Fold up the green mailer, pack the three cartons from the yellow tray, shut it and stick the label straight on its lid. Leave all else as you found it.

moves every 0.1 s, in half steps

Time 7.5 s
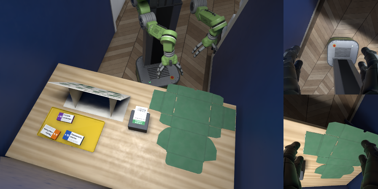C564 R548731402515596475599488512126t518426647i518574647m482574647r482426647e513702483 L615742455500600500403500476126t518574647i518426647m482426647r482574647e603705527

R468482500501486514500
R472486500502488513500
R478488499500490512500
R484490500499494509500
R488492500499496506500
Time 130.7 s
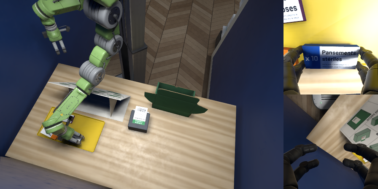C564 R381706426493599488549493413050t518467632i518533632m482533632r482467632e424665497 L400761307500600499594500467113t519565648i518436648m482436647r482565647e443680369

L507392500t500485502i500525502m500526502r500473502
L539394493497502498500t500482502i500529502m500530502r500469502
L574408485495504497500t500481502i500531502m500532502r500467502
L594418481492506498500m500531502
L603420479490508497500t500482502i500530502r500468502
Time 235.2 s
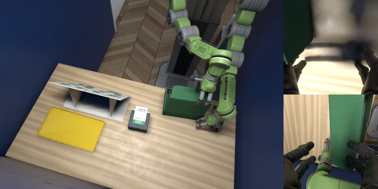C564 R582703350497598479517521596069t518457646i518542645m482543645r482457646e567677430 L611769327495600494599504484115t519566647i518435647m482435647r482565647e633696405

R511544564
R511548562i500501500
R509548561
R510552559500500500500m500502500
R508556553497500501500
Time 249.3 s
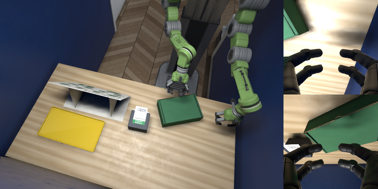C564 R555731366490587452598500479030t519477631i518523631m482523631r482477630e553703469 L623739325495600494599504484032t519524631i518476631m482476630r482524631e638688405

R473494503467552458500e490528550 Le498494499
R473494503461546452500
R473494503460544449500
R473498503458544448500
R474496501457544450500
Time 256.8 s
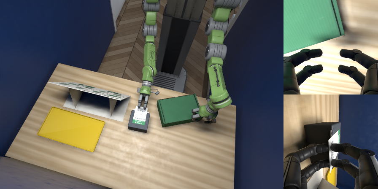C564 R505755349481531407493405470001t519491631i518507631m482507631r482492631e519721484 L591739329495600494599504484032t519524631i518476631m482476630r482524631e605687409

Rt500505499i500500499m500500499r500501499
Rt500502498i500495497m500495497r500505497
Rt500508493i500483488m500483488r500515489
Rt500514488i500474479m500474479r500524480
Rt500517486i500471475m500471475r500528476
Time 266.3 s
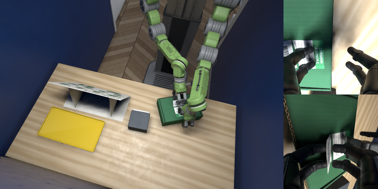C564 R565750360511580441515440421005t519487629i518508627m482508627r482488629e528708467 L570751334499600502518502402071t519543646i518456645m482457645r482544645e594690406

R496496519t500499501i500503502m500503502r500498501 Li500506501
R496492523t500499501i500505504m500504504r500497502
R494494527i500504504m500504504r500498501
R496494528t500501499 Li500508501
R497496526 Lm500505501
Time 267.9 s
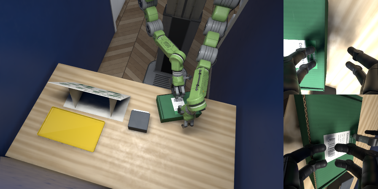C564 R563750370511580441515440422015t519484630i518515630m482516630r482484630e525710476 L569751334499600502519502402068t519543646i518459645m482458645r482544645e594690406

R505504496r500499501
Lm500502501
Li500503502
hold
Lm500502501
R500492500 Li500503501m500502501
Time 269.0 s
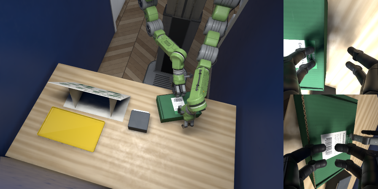C564 R563746370511580441515440422015t519484631i518515630m482516630r482484631e525709476 L569751334499600502519502402069t519543646i518458645m482457645r482544645e594689406

R499498509498502499500 L502516504
R494492538494502499500 L504498505i500502501
R491482567491504499500 L501484510m500501500
R489470579 L495482529496502500500m500501500
R490452577 L490488545496504500500i500499500m500499500
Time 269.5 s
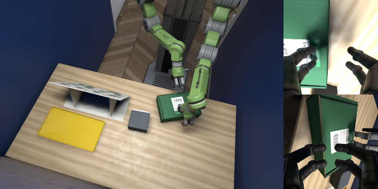C564 R562743381511577437513437424015t519484631i518515630m482516630r482484630e520710488 L569749336499600501518501402068t519543646i518459646m482458646r482544645e595690409

R491430571502502501500 L494504543498504499500i500498499m500499500
R492424558504502500500 L497512526
R496452530504500500500 L497518510m500499499
L499520502
R500500500 L500512500
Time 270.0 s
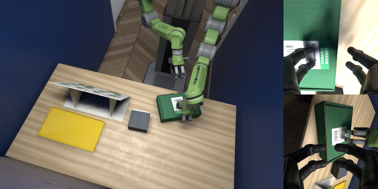C564 R560730392510578439513438423015t519484631i518515630m482516630r482484630e517706494 L568751342500600500516500401071t519543646i518456645m482456645r482544645e595694414

L501506503
L501492503
L499482509i500501501m500501501
L496486528
L495500541
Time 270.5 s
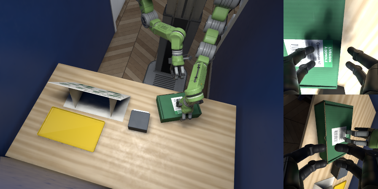C564 R560730392510579439513438423015t519484631i518515630m482516630r482484630e517706494 L567749345500600500516500401070t519543646i518457646m482457645r482544645e595694416

L498516531
L499520513
L499516502
L500506500
L500492500
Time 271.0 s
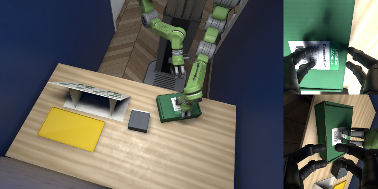C564 R560730392510578439513438423015t519484631i518515630m482516630r482484630e517706494 L567751348500600501516501401070t519543646i518457645m482457645r482544645e596695419

L500482507
L496484530
R500498504500500500500 L493498544
L495516532
L500522512
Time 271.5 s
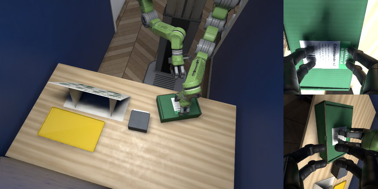C564 R560730393510579439513438423015t519484631i518515630m482516630r482484630e517706494 L566750354500600499517500401070t519543646i518457646m482457646r482544645e596697424

L502516501
L502508501
L501494503r500500501
L499484509t499501500
L496486530
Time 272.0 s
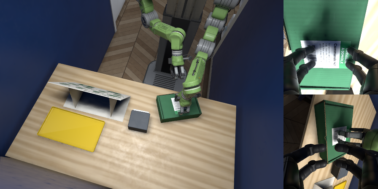C564 R560730392510579439513438422015t519484631i518515630m482516630r482484630e517706493 L566749354500600500517500401070t518543645i518457646m482457646r482543646e597697425

L495498545
L496514535
L497520512
L500516500t501500500
L500508500
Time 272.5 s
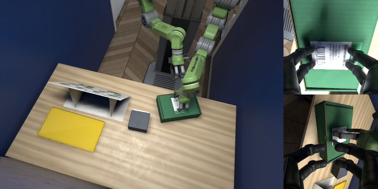C564 R560730393510579439513438423015t519484631i518515630m482516630r482484630e517706494 L565751360499600499517499401070t518543645i518457646m482457646r482542645e597699429

L500494500
L501474503
L501446503r500501500
L512430503
L547432499
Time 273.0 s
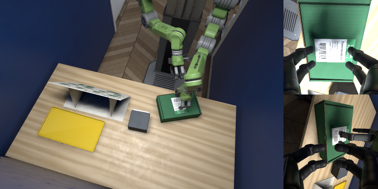C564 R560730392510579439513438422015t519484631i518515630m482516630r482484630e517706494 L567740360500600500516500401070t519543645i518457646m482457646r482543645e597695429

L581440492
L599448488
L602448487
L602448487
L588454491
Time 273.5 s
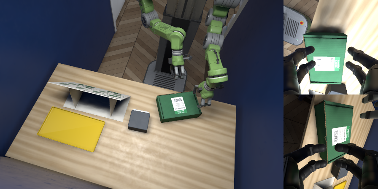C564 R560730392510579439513438422015t519484631i518515630m482516630r482484630e517706494 L592726357499600500517500401070t519543645i518457646m482457646r482543645e606688429

L553472496
hold
hold
hold
L499498502
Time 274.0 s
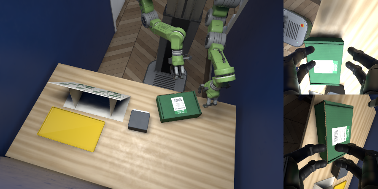C564 R560730392510579439513438422015t519484631i518515630m482516630r482484630e517706494 L596724356500600500517500401070t519543645i518457646m482457646r482543645e608686428

hold
R500498504
R499496506
hold
R501498503
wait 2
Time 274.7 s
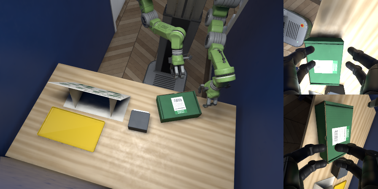C564 R560730393510579439513438422015t519484631i518515630m482516630r482484630e517706494 L596724356500600500517500401070t519543645i518457646m482457646r482543645e608686428

R494494506t500496500i500505500m500504500r500496500
R488490509t500497500i500503500m500503500r500497500
R485488510t500494500i500506500m500506500r500494500
R485488510t500498500i500502500m500502500r500498500
R488488509t500494500i500506500m500506500r500494500
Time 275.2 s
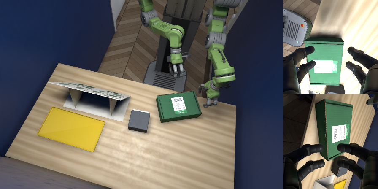C564 R557728394510579439513438422026t519479631i518521630m482521630r482479630e516705496 L596724356500600500517500401070t519543645i518457646m482457646r482543645e608686428

R488486509t500499500i500502500m500502500r500499500
R486486508t500494500i500507500m500507500r500494500
R485486510t500499500i500502500m500502500r500499500
R487488511t500494500i500506500m500506500r500494500
R487488511t500499500i500501500m500501500r500498500
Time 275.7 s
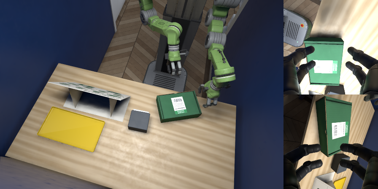C564 R554725396510579439513438422036t519474631i518526630m482526631r482474630e515704498 L596724356500600500517500401070t519543645i518457646m482457646r482543645e608686428

R486488508t500494501i500506501m500506501r500493501
R486488508t500499500i500501500m500501500r500499500
R487488511t500495503i500506504m500506504r500494504
R487486511t500496502i500504502m500504502r500496502
R487486511t500493507i500508508m500508508r500492508
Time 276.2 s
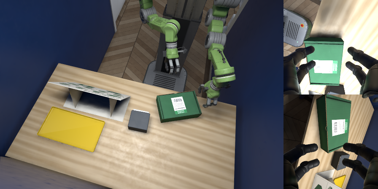C564 R550721398510579439513438423050t519467633i518533633m482533633r482467633e514703500 L596724356500600500517500401070t519543645i518457646m482457646r482543645e608686428

R486488508t500496505i500503503m500503503r500497503e500502504
R486488508t500495507i500507508m500507508r500494508e503508499 Le500500500
R488488509t500499503i500501501m500501501r500500501e503508499 Le500498500
R488486509t500496506i500505507m500505507r500495507e500500504
R488488509e499496506
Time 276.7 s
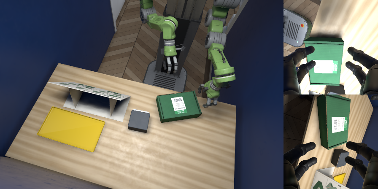C564 R547718400510579439513438422064t519461642i518540641m482540641r482460641e514704502 L596724356500600500516500401070t519543645i518457646m482457646r482543645e608686428

R492492507r500497504e500496504
Ri500500501m500500501e500500500
Rt500499500
hold
hold
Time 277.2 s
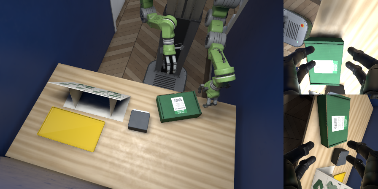C564 R546717400510579439513438422070t519458645i518543645m482543645r482457645e514704502 L596724356500600500516500401070t519543645i518457646m482457646r482543645e608686428

hold
hold
hold
hold
hold
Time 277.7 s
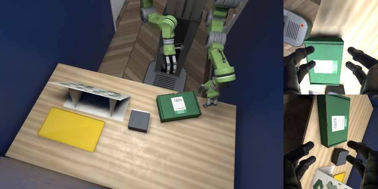C564 R546717400510579439513438422070t519457645i518543645m482543645r482457645e514704502 L596724356500600500517500401070t519543645i518457646m482457646r482543645e608686429

done
